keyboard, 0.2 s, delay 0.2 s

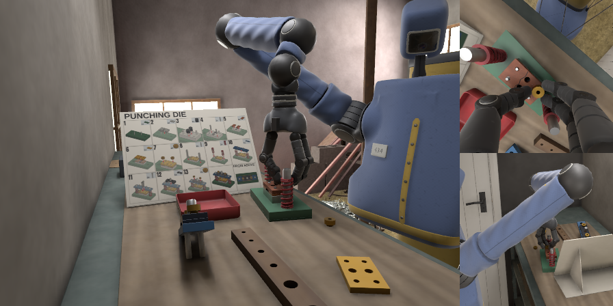R 133 187 781, 0 100 0, 77 0 -64, 17, tips 0 -20 177, 15 19 178, -15 19 178. Camera 281, 0 15 99, 100 3 0

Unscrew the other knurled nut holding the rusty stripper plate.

> s1 q16 x17 thumb 0 12 -5 index 0 -10 -3 middle 0 -9 -3
